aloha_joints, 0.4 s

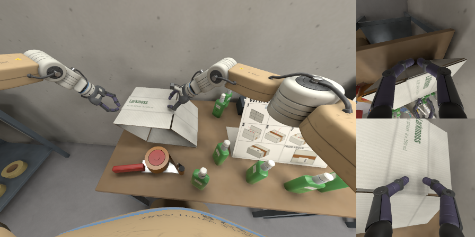R joints 89 -2 -94 49 -42 11 138, 564 81 165, 29 64 -71, 93 -1 37, 29, tips 0 -23 146, 0 23 146. L joints 106 46 -125 70 -43 26 -60, 547 368 129, 32 -33 -89, 94 -1 34, 6, tips 0 11 146, 0 -11 147. Torso joints 557. Base. Head 4 48. Camera 97 7 565, 66 5 -75, 7 -100 0
[1.844, 0.801, -2.176, 1.217, -0.743, 0.454, -1.041, 0.04, 0.000, 0.011, 0.146, 0.000, -0.011, 0.147, 1.546, -0.030, -1.638, 0.855, -0.728, 0.189, 2.409, 0.23, 0.000, -0.023, 0.146, 0.000, 0.023, 0.146, 0.557, 0.000, 0.000, 0.000, 0.070, 0.839]

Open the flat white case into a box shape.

[1.848, 0.805, -2.175, 1.226, -0.744, 0.450, -1.040, 0.04, 0.000, 0.011, 0.146, 0.000, -0.011, 0.147, 1.573, 0.005, -1.612, 0.910, -0.761, 0.175, 2.424, 0.28, 0.000, -0.029, 0.148, 0.000, 0.023, 0.146, 0.557, 0.000, 0.000, 0.000, 0.071, 0.839]
